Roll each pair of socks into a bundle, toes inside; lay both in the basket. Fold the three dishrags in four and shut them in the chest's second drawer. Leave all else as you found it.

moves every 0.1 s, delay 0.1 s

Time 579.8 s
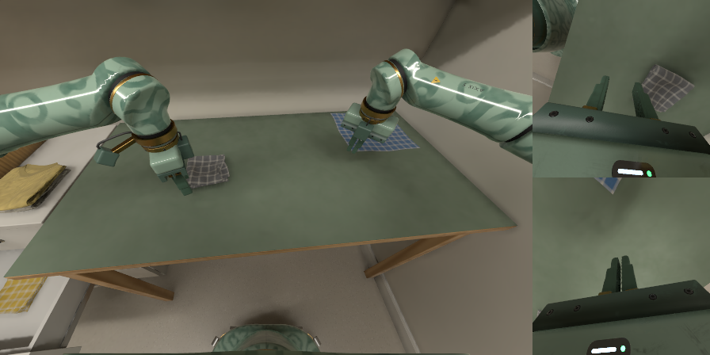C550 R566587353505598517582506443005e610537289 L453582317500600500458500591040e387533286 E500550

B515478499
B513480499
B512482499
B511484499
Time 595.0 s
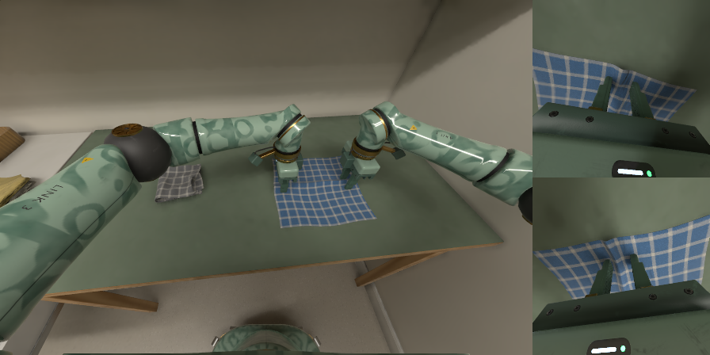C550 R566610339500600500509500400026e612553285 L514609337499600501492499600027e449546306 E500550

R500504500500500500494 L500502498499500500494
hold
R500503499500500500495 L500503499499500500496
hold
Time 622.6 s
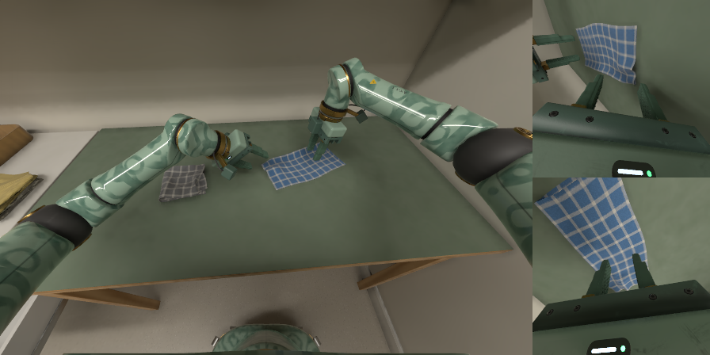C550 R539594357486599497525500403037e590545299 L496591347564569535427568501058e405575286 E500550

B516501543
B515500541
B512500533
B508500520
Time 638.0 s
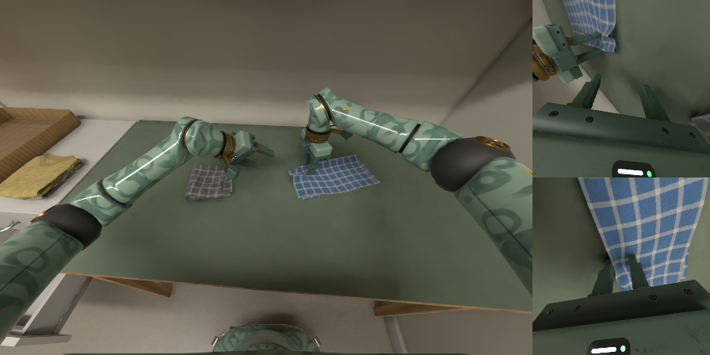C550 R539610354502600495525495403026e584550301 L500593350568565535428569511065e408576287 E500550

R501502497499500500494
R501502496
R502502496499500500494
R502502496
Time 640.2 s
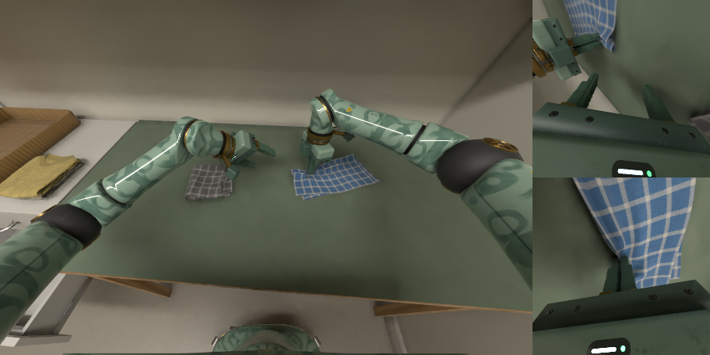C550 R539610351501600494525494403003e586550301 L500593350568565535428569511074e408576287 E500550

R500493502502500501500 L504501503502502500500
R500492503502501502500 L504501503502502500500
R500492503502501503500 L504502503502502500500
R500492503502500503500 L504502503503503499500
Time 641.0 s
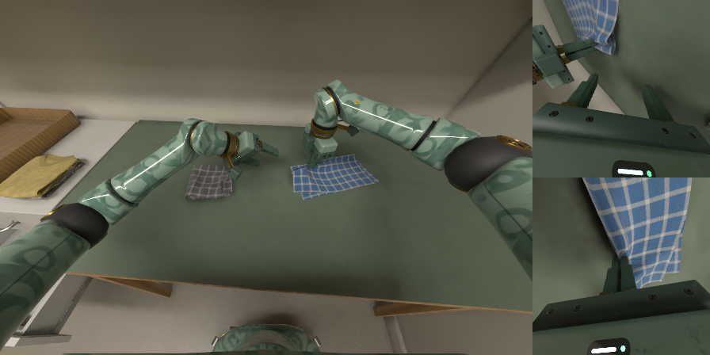C550 R539604354497600498524499403003e588548300 L503594353571562534430569519074e411577288 E500550

R498486506500502503500 L509503507505505499500
R498486506499502503500 L509503507505504499500
R498487507499503503500 L508503506504504499500
R498489507500503503500 L506503505504504499500
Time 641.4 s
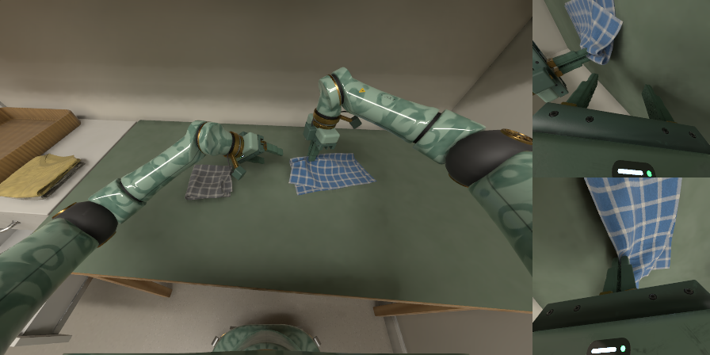C550 R538598357492600498521499402003e587545301 L507595356574559533432568529074e414577289 E500550

R499491508500502502500 L505502504503503500500
R499492509500502502500 L504501503502502500500
R498492509500503501500 L504500503502502500500
R498492508500503501500 L504501503503502500500
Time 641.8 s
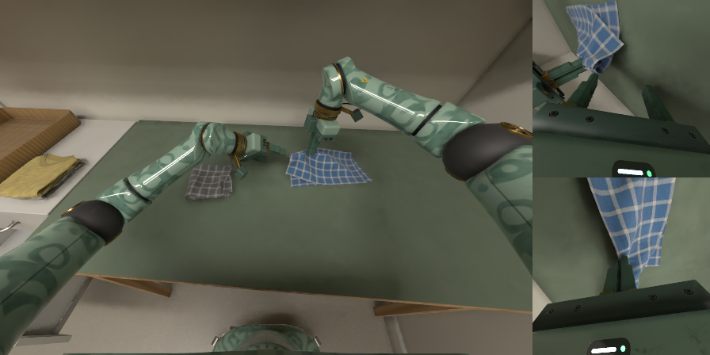C550 R538595360488599497517499402003e585543302 L509597358575557532434567535074e417578290 E500550

R498492508500502501500 L504501503502502499500
R499495505 L503501501
L501500500501501500500
hold
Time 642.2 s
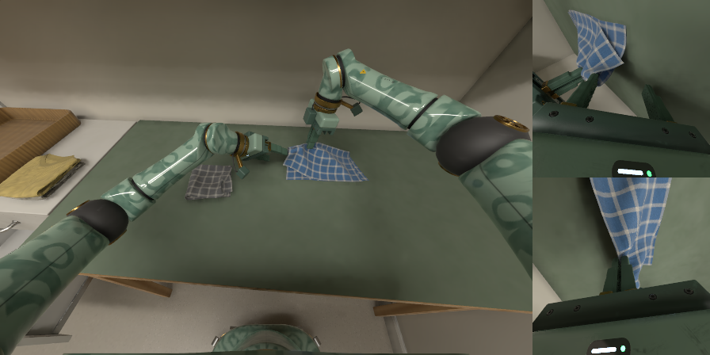C550 R537592363487599497514499401003e582542303 L511597359577556531436567538074e418578290 E500550

R500499499
hold
hold
R500500502501501501500 L495499498500500500493
R499501505502503501500 L490499497500500500486
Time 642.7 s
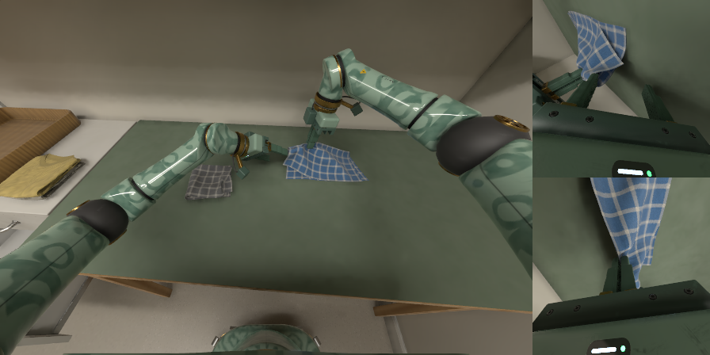C550 R537592363487599498514500401003e582542303 L511597359577556531436566539074e418578290 E500550

R499502506503503501500 L488499496
R499503505503503500500 L490499496499500500492
R500505505502503500500 L492498493495499503500
R500507506502502500500 L495497490491498505493
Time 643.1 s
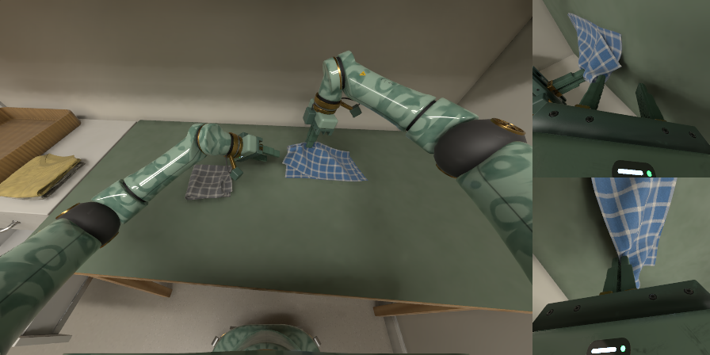C550 R537593366486599502510503401003e581543303 L506597358576557531436566538052e415578289 E500550

R500508507503502500500 L497496489489497506500
R500509507503503499500 L497497489488497507492
R500509506502503499500 L497496488487498507500
R500509506502503499500 L497496488488498507493
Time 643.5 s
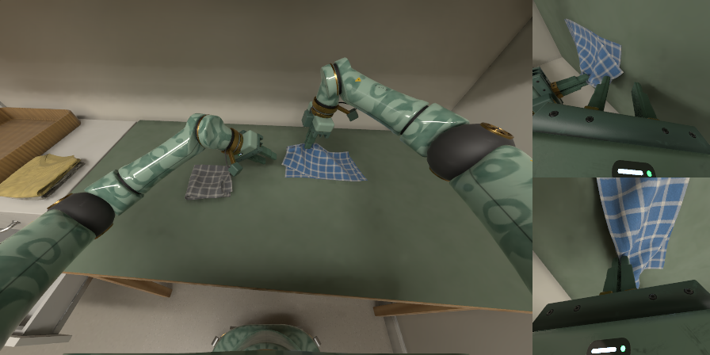C550 R537597369487599505507506400003e580545303 L505596353569568524428565525037e413573291 E500550

R500508506502503499500 L497496488488498507500
R500508506502503499500 L498496488488498507491
R500508507503502499500 L502498491490499506500
R500509507503502499500 L506500493491499506491
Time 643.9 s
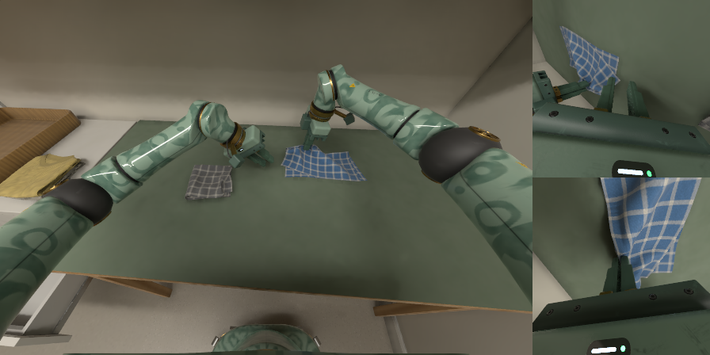C550 R537601372489599508503508400003e578547304 L504595349562578513421561511021e414567295 E500550

R500509506503503498500 L508501495492500507500
R500509506503503498500 L507501495492500507495
R500509506503503498500 L507501495492500506500
R500508506503503498500 L507501495492499506500
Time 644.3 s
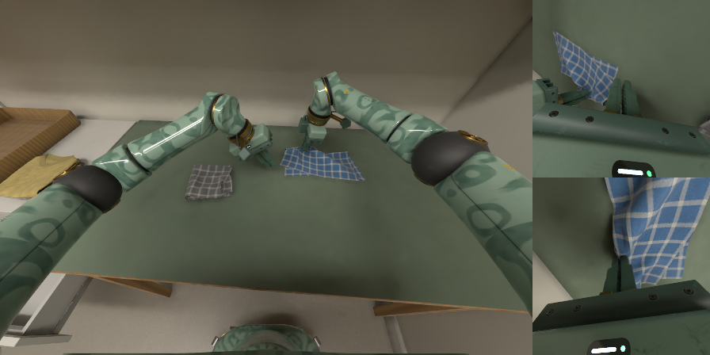C550 R537605375492599512500512401003e575548304 L507595347554584504416554504005e420563299 E500550

hold
R500501501
L500499499
hold
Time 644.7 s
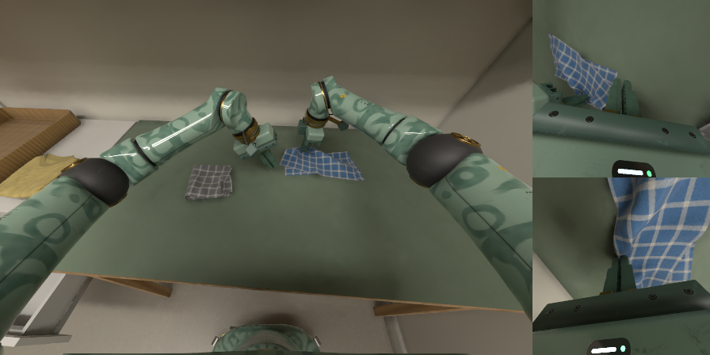C550 R537607376493599515498515401003e574550304 L508596346550587500413550500005e424560301 E500550

hold
L506503507500499501500
R500499499 L512506515500497503500
L516507519500496503500
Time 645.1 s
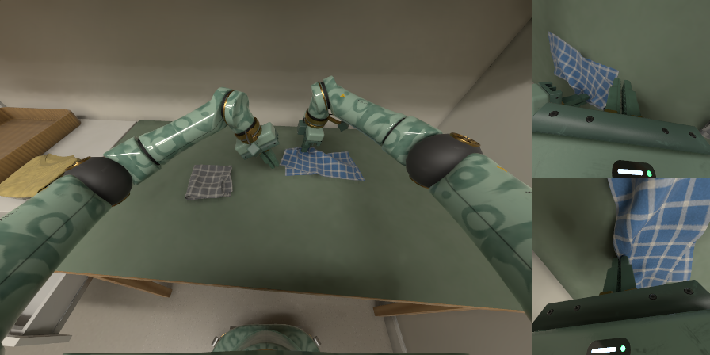C550 R537607376493599515498515401003e574550304 L510597348549587500413549500005e426560301 E500550

L516506519500496503500
L515507518500496503500
L515507519500495503500
L515507519500495503500
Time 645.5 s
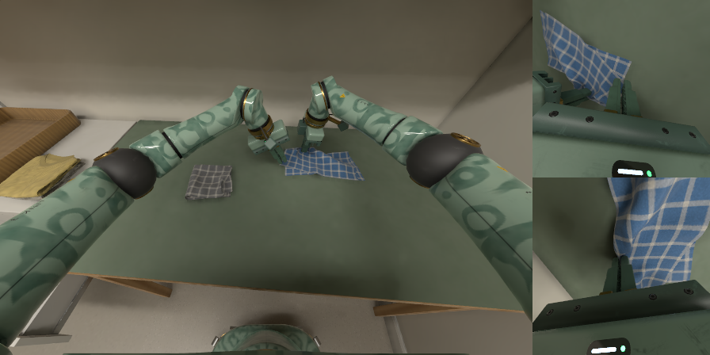C550 R537607376493599515498515401003e574550304 L516600356545589502411545494005e438557303 E500550

L514507518500496503500
L509506511501497502500
L503506504
L499506500
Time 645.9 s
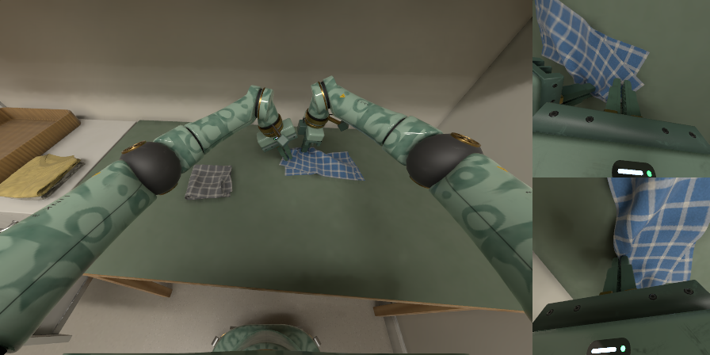C550 R537607376493599515498515401003e574550304 L521603362542591504410542489005e451553304 E500550

L500506500
L500507499
L500506499
hold
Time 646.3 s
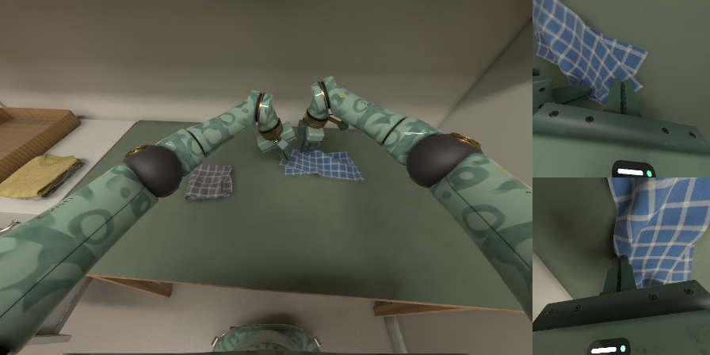C550 R537607376493599515498515401003e574550304 L521606362542591505410542489005e451555303 E500550

L500500500
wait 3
L500500499
L501500499
L501501499
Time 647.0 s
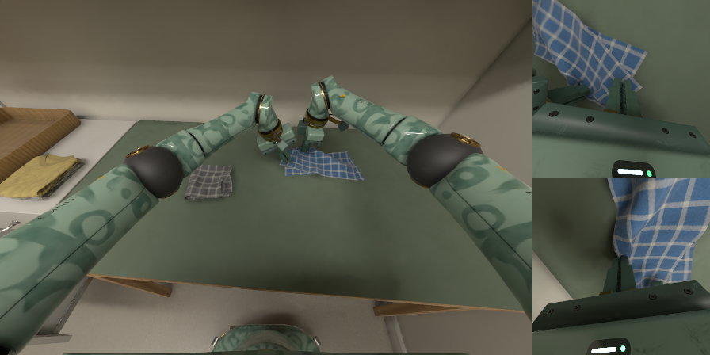C550 R537607376493599515498515401003e574550304 L521606362542591505410542489005e451555303 E500550

hold
hold
L500500500
hold
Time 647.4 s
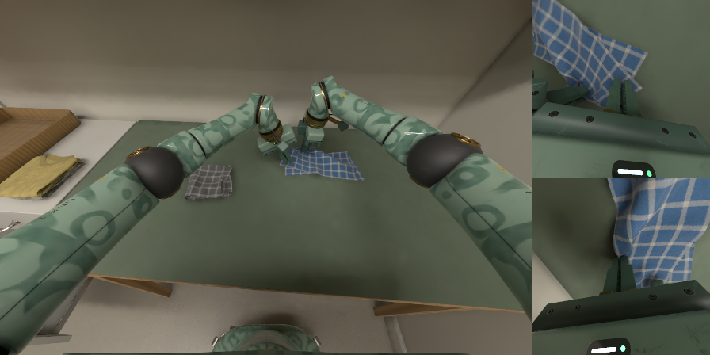C550 R537607376493599515498515401003e574550304 L521607362542591505410542489005e452555303 E500550

L501500499500499500500
L501500497500497500500
L501500495500495500500
L502500494500495500500
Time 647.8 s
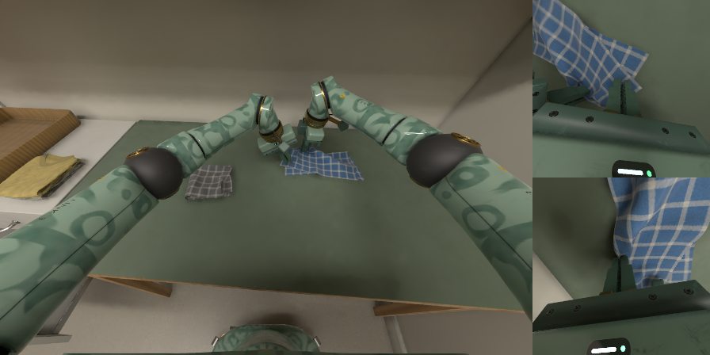C550 R537607376493599515498515401003e574550304 L521607361542591506410542487005e451556303 E500550

L502500495500494500500
L502500495500494500500
L502500495499495500500
L501501495499495500500
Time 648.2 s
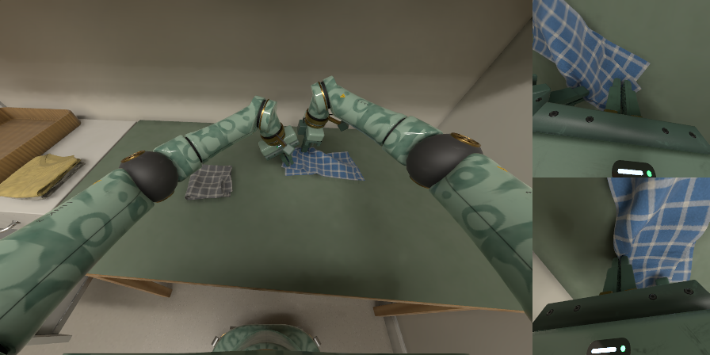C550 R537607376493599515498515401003e574550304 L522607360541591510412542480005e448558303 E500550

L501500494500495500500
L501500494500494500500
L502501495500494500500
L502500495500494500500
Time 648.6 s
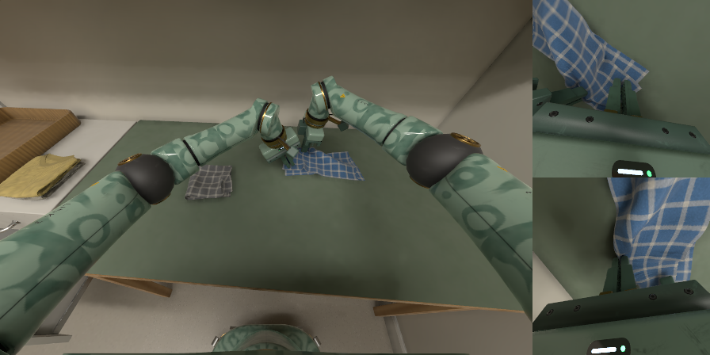C550 R537607376493599515498514401003e574550304 L523607358540591513414542472005e446559302 E500550

L502500495500495500500
L502501495500495500500
L502500495500495500500
L502500494499495500500
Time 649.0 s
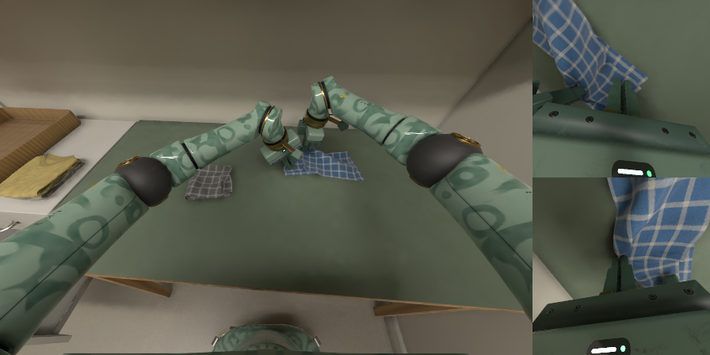C550 R537607376493599515498514401003e574550304 L524607356539590516416543466004e444561302 E500550

L502501494499494500500
L502501494500494500500
L502500494500495501500
L501501495500495501500
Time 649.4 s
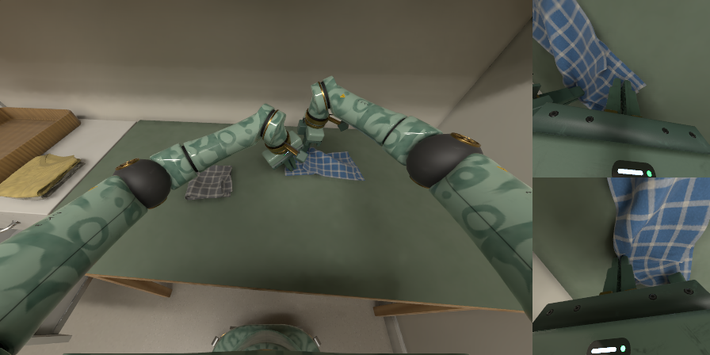C550 R537607376493599515498514401003e574550304 L524607354538590520419543459004e443562302 E500550

L501501496499496500500
hold
hold
L500501498500500500500
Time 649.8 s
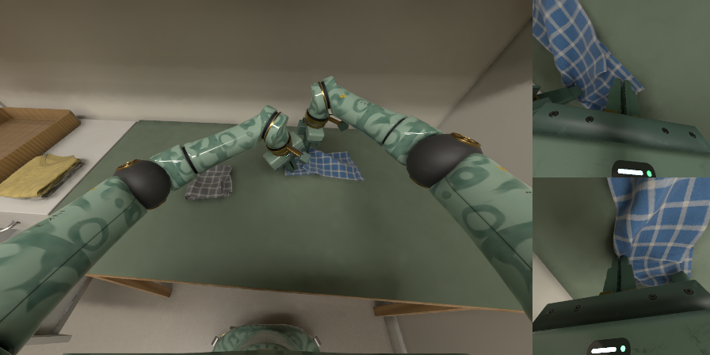C550 R537607376493599515498514401003e574550304 L525607353537591521421542455004e443562302 E500550

hold
L500501499
hold
hold
L500497499
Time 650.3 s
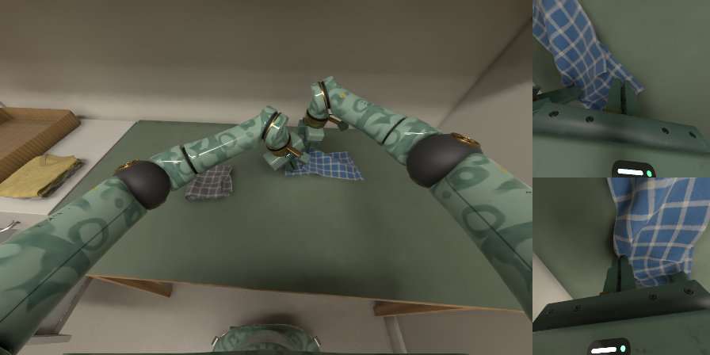C550 R537607376493599515498514401003e574550304 L525607353537590521421543455004e443562302 E500550

L500494499
L500491500
L499491500500501500505
R500497499499499500500 L494492500503504499500
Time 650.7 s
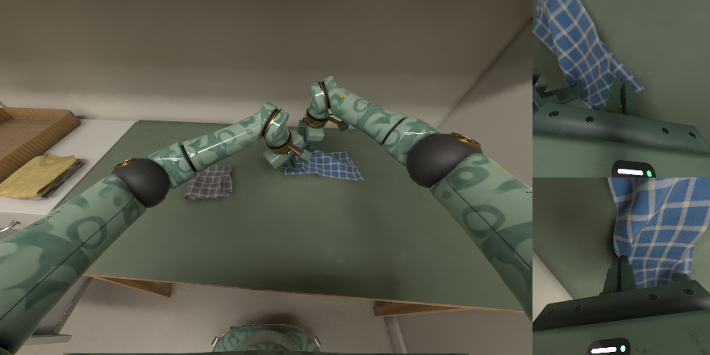C550 R537607376493599515498515401003e574550304 L525605353537591521421542455006e443561302 E500550

R500495498499499501500 L489493501505507497503
R499494498499499501500 L486494501506509496500
R499494498498499501500 L486495501506510497505
R500494498498499501500 L487494501506510497500
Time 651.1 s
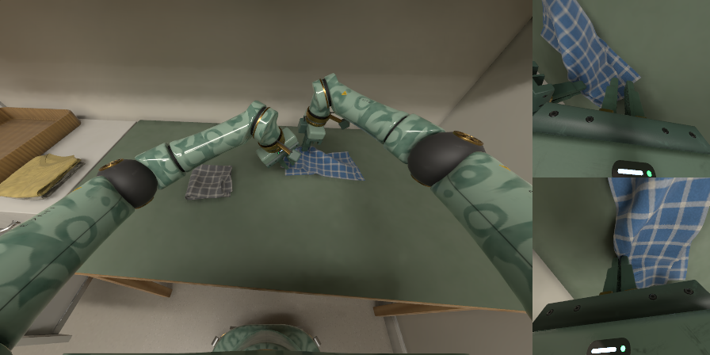C550 R537605375492599513499513401003e574549304 L520602353542588523419548467018e437562302 E500550

R500494498499499501500 L486494501506510496504
R500494498499498501500 L486494501506510496500
R500494498498498501500 L486495501506510496504
R500494498498499501500 L486495501506510497500
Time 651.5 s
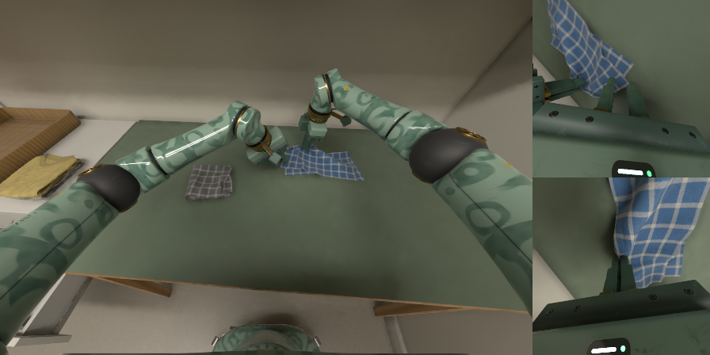C550 R537603375490599510501511401003e574547304 L515600354550583523418554483026e428564300 E500550

R499494498499499501500 L486495501507510497505
R500494498499499501500 L486494501506509496500
R500494498498498501500 L487494501506509496508
R500493497498498501500 L492497504507509496500
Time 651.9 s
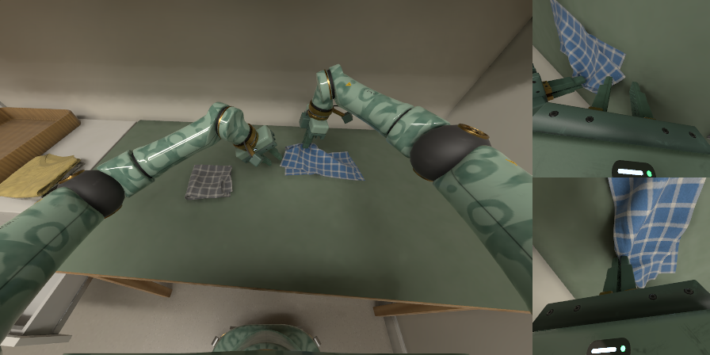C550 R537601374489599508503508400003e574546305 L509598355558578523419559500039e420565298 E500550

R499492495498499501500 L498499506508508495509
R500492495498499501500 L500499508509507495500
R500491495498499500500 L500499508509507495509
R500491495498499500500 L500499508509508494500
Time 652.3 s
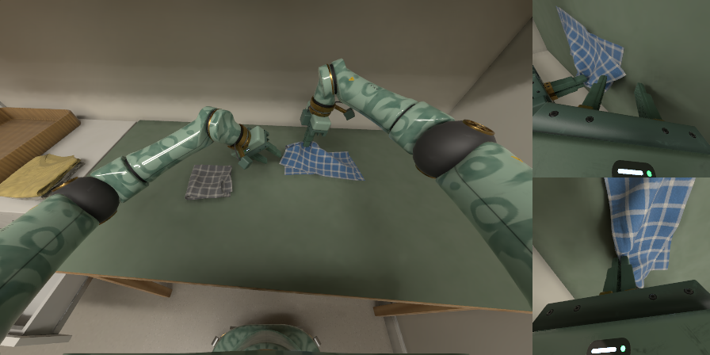C550 R537598373487599505505505400003e574544305 L507597357565572525424563516057e417567296 E500550

R500492495498499500500 L501500508509508494509
R501493495498499501500 L501500508509507495500
R501492495497499501500 L501499507509507495509
R500491495 L500499507508508494500
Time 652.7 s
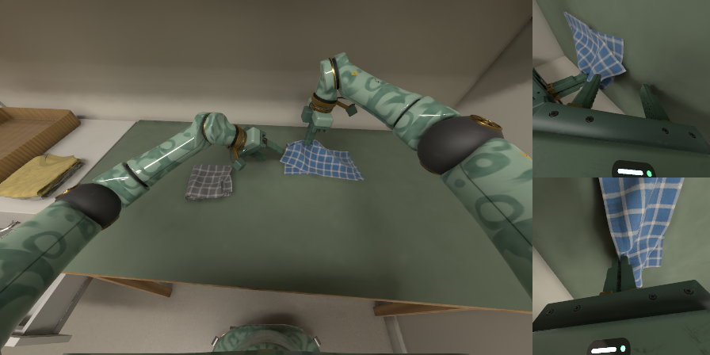C550 R537595371487599502506502400003e575542305 L508597361573563525432566533075e417570294 E500550

R499492495498499500500 L500499507508507495500
R500495496 L500500504505504497500
L500499501
hold
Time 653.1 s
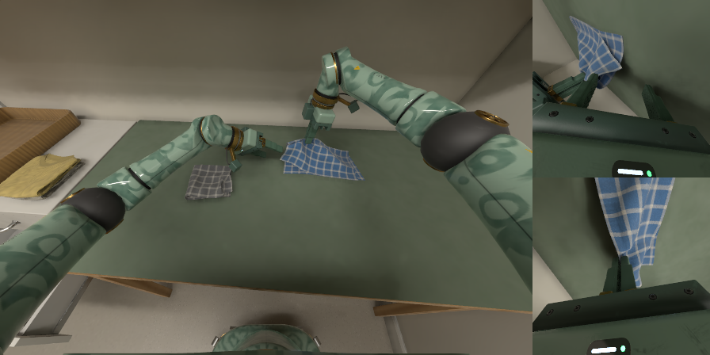C550 R537592369486599499507500400003e575541305 L508597363579556524439566544075e418572293 E500550

L500499500501500500500
hold
hold
R500502501501500500500 L498499497496498502491
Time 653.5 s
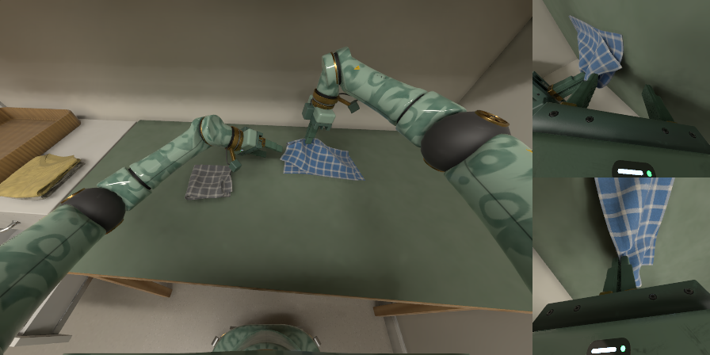C550 R537592369486599499507500400003e575541305 L508597363579556524440566544075e418573293 E500550

R500505503 L497498496493495504482
R500506503502501499500 L497498496492494505500
R500506503 L498498495491494506491
R500506503502501499500 L498498495491494506500
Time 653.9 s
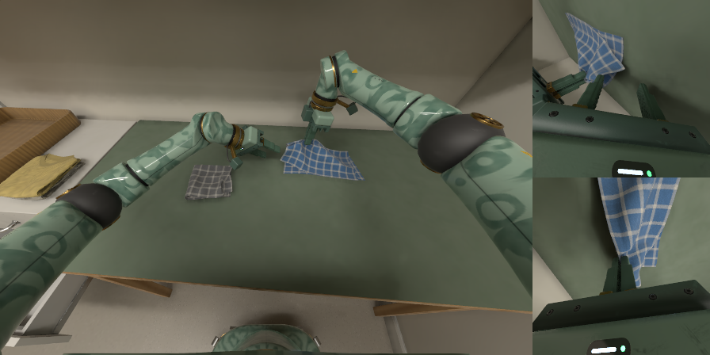C550 R537594371487599501507502400003e575542305 L507597362574563524433566534048e417570294 E500550

R500505503502500499500 L498497495491495506491
R500505503503500499500 L497497495492495505500
R500506503503501499500 L497497495492494505492
R500506503 L497498495492494506500
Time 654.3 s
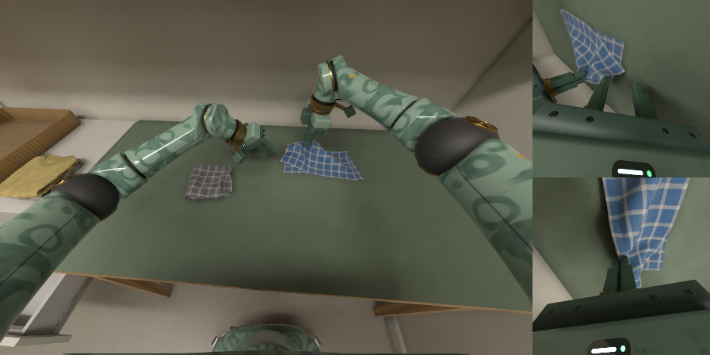C550 R537597372489599504506505400003e574543305 L506596360567571522426564520030e418566297 E500550

R500506503502501499500 L499498495491495506493
R500507503502501498500 L504500496491496506500
R500508503501501497500 L509501498492496507494
R500509504501501497500 L512502499492497507500
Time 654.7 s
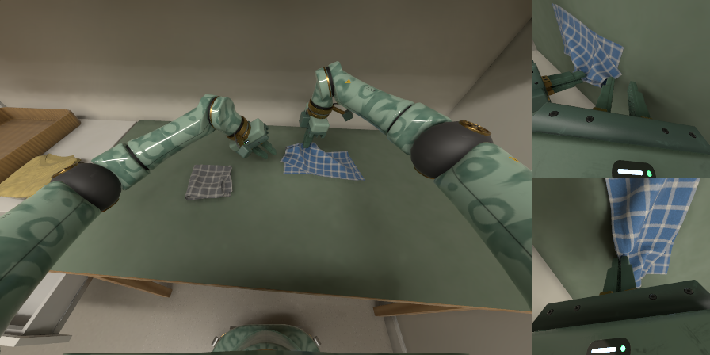C550 R537600374491599507505507400003e573545305 L506596359559579517419559506017e420562299 E500550

R500508504501500497500 L513501500492497507493
R500508504501500496500 L513501499492497507500
R500508503501501496500 L513501499493497507497
R500509503501501497500 L513502499493496508500
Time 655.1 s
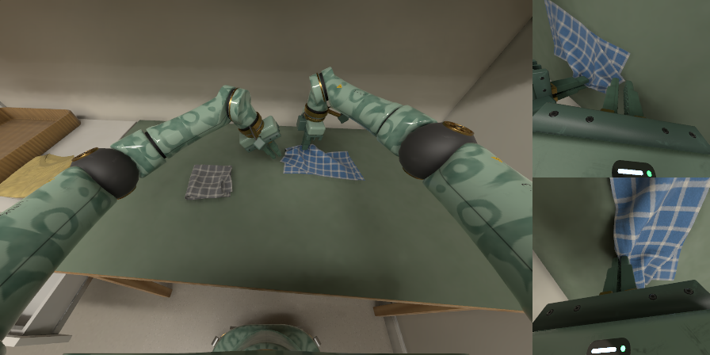C550 R537604375496600507505508400003e569545305 L511597359550586510414550496005e430556303 E500550

R500508503501501497500 L512501499493496507500
R501505502 L507500499495498504500
L502499499
hold
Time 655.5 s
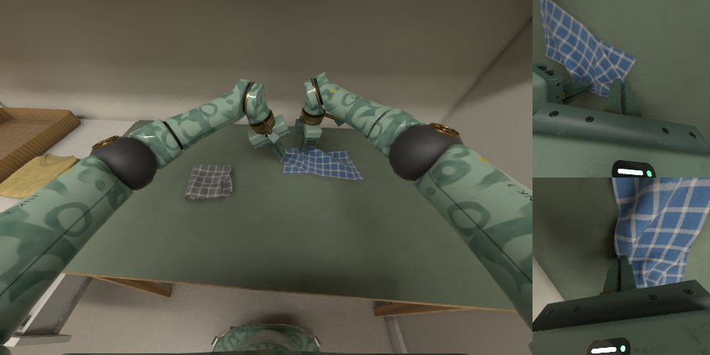C550 R537607377499600508504508400003e565546305 L515598359542591504410542489005e440552305 E500550

hold
R500499501501500500510
R500498502
R499498503501500500500
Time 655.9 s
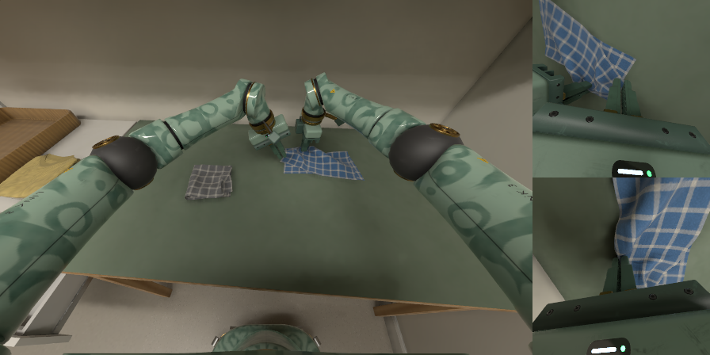C550 R537607377499600509504509400013e565546305 L515598359542590504410543489005e440552305 E500550

R499498503501500500505
R500499502501500500500
R500498502501500500506
R500498503502500500500
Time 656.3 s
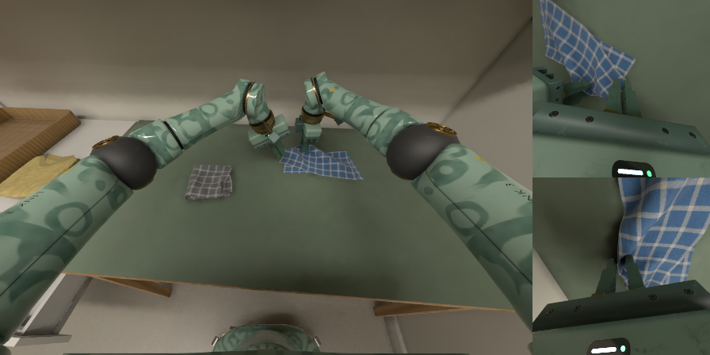C550 R537606378499599510504510401024e564546305 L515598359542590505410543489005e440552305 E500550

R499498503502500500506
R500498502
R500498502501500500503
R500495502
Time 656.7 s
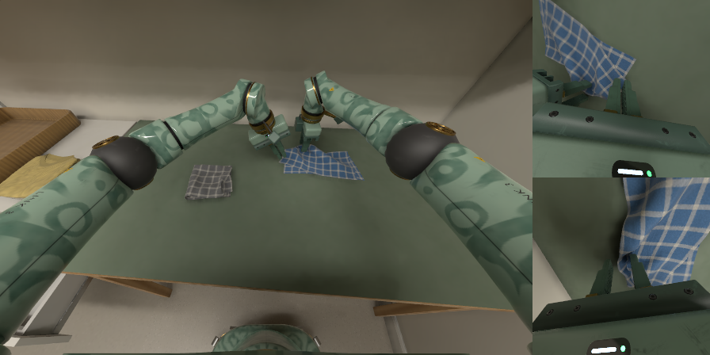C550 R537606380499599512504512401033e563546306 L515598359542590505410543489005e440552305 E500550

R500492501501500500503
R500490500501500500500
R501490500
R500493500501500500500
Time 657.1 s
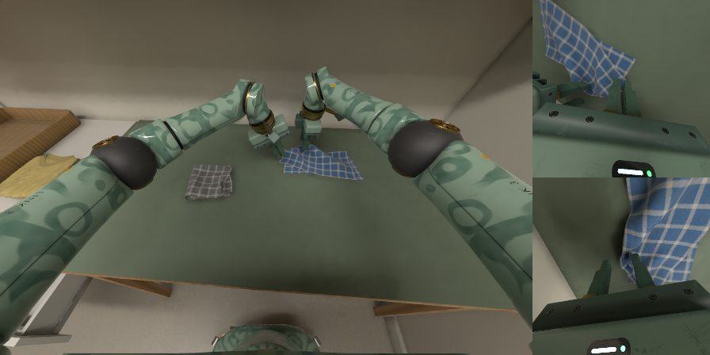C550 R537603380500599513504513401036e564545306 L515598359542590505410543489005e440552305 E500550

hold
hold
hold
R498499500502500506492 L504501502501502497500
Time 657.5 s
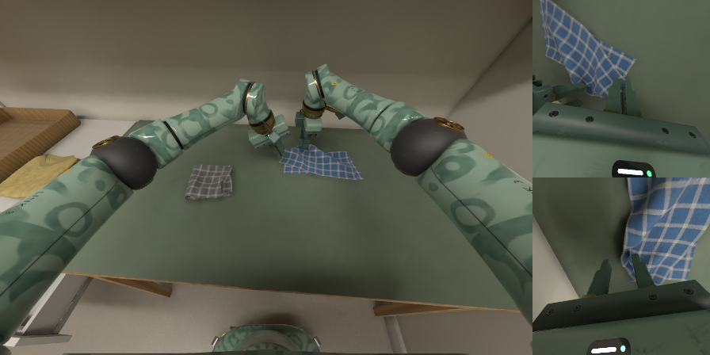C550 R537602380500599514504514401036e565544306 L515598359542590505410543489005e440552305 E500550

R496498501504499512484 L508503505501505494500
R496497501505499515500 L510504507501506493500
R495496501505499515492 L510503507500506492500
R494496501505499515500 L509503506501506492500
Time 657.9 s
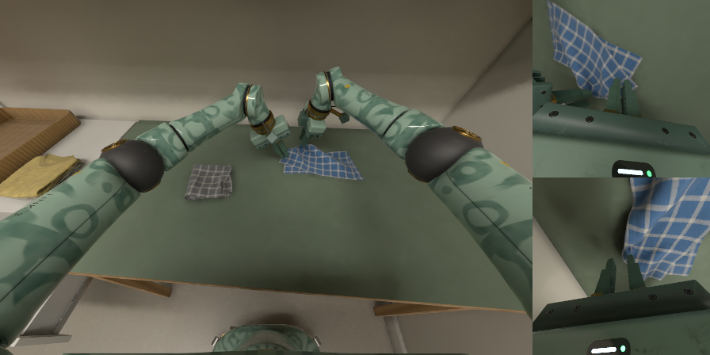C550 R535601381484597519502520402012e572547304 L518599361550587502413550495005e443553304 E500550

R494496500505499515495 L509503506501505492500
R495496500505499515500 L510503507501505492500
R496496501505499514500 L510503507501505493500
R498501501503500509500 L506504504501504496500
